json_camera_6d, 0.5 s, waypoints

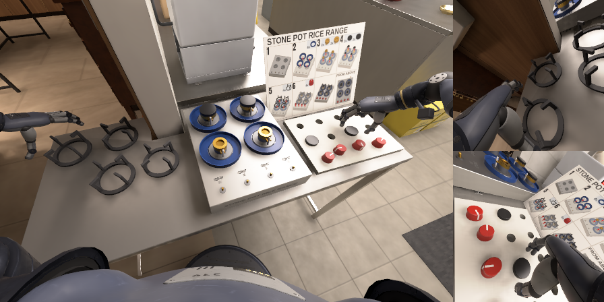R 473 -90 649, 0 58 81, -85 -43 31, 68, tips 15 5 124, 24 89 126, 7 89 125, -10 40 66, -21 39 60. L -549 -32 582, 1 58 82, -53 70 -49, 96, tips 15 35 107, 21 -129 108, 4 -129 109, -12 -130 106, -31 -124 84. Base. Camera 525, 0 -58 -82
{"right": {"position": [0.473, -0.090, 0.649], "rotation": [-0.528, 0.689, -0.496, -0.850, -0.429, 0.307], "gripper": 0.068, "thumb": [0.015, 0.005, 0.124], "index": [0.024, 0.089, 0.126], "middle": [0.007, 0.089, 0.125], "ring": [-0.010, 0.040, 0.066], "little": [-0.021, 0.039, 0.060]}, "left": {"position": [-0.549, -0.032, 0.582], "rotation": [0.851, 0.424, -0.311, -0.526, 0.697, -0.487], "gripper": 0.096, "thumb": [0.015, 0.035, 0.107], "index": [0.021, -0.129, 0.108], "middle": [0.004, -0.129, 0.109], "ring": [-0.012, -0.130, 0.106], "little": [-0.031, -0.124, 0.084]}, "base": [0.000, 0.000, 0.000]}

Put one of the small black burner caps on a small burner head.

{"right": {"position": [0.473, -0.080, 0.664], "rotation": [-0.528, 0.693, -0.491, -0.849, -0.431, 0.304], "gripper": 0.032, "thumb": [0.015, 0.024, 0.124], "index": [0.024, 0.068, 0.126], "middle": [0.007, 0.068, 0.125], "ring": [-0.010, 0.040, 0.066], "little": [-0.021, 0.039, 0.059]}, "left": {"position": [-0.549, -0.033, 0.582], "rotation": [0.851, 0.424, -0.311, -0.526, 0.697, -0.488], "gripper": 0.096, "thumb": [0.015, 0.035, 0.107], "index": [0.021, -0.129, 0.108], "middle": [0.004, -0.129, 0.109], "ring": [-0.013, -0.130, 0.105], "little": [-0.031, -0.124, 0.084]}, "base": [0.000, 0.000, 0.000]}
